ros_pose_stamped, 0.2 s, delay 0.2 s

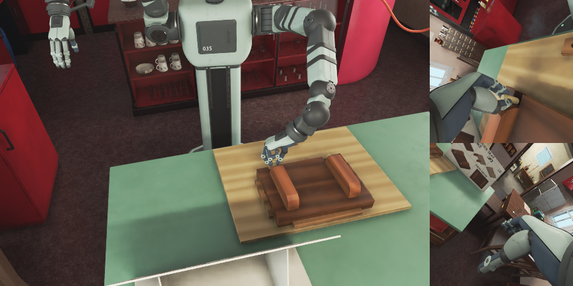R 370 -442 357, 0 0 -100, 100 0 0, 81, tips 13 -10 103, 18 89 104, 3 90 105, -11 90 102. L 588 154 85, 12 -2 -99, 21 98 1, 7, tips 13 -30 104, 20 -49 106, 6 -50 105, -8 -36 47. Base. Camera 1311 -8 798, -76 -2 -65, 2 100 -5
right_pose: {position: {x: 0.3702, y: -0.4418, z: 0.3572}, orientation: {x: -0.707, y: -0.707, z: 0.000, w: 0.001}}
right_gripper: {position: 0.0806}
right_thumb: {thumb_x: 0.0125, thumb_y: -0.0103, thumb_z: 0.1033}
right_index: {index_x: 0.0178, index_y: 0.0890, index_z: 0.1043}
right_middle: {middle_x: 0.0033, middle_y: 0.0896, middle_z: 0.1053}
right_ring: {ring_x: -0.0105, ring_y: 0.0899, ring_z: 0.1022}
left_pose: {position: {x: 0.5876, y: 0.1536, z: 0.0849}, orientation: {x: 0.107, y: 0.992, z: -0.003, w: 0.062}}
left_gripper: {position: 0.0067}
left_thumb: {thumb_x: 0.0131, thumb_y: -0.0302, thumb_z: 0.1043}
left_index: {index_x: 0.0196, index_y: -0.0488, index_z: 0.1057}
left_middle: {middle_x: 0.0056, middle_y: -0.0502, middle_z: 0.1053}
left_ring: {ring_x: -0.0083, ring_y: -0.0358, ring_z: 0.0472}
base: {forward: 0.0000, left: 0.0000, turn_left: 0.000}

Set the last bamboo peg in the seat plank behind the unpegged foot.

right_pose: {position: {x: 0.3705, y: -0.4421, z: 0.3570}, orientation: {x: -0.707, y: -0.707, z: 0.000, w: 0.001}}
left_pose: {position: {x: 0.5881, y: 0.1538, z: 0.0830}, orientation: {x: 0.107, y: 0.993, z: -0.004, w: 0.058}}
left_gripper: {position: 0.0000}
left_thumb: {thumb_x: 0.0140, thumb_y: -0.0396, thumb_z: 0.1013}
left_index: {index_x: 0.0186, index_y: -0.0435, index_z: 0.1041}
left_middle: {middle_x: 0.0054, middle_y: -0.0451, middle_z: 0.1032}
left_ring: {ring_x: -0.0083, ring_y: -0.0354, ring_z: 0.0475}
